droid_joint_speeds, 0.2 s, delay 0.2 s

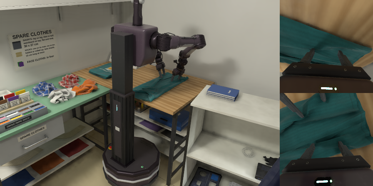R joints 88 26 -124 83 -36 8 74, 533 -71 840, 9 33 -94, 97 -26 0, 80. L joints 87 27 -121 83 -38 7 73, 532 71 841, 9 -33 -94, 96 26 0, 79. Torso joints 789. Base. Camera -1239 -1103 1661, 70 57 -43, 64 -77 2

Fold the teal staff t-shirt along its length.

[-0.04, 0.07, 0.12, -0.32, 0.07, 0.38, -0.08, 0.56, -0.04, 0.08, 0.12, -0.31, 0.10, 0.35, -0.10, 0.57, -0.001, 0.000, 0.000, 0.00]
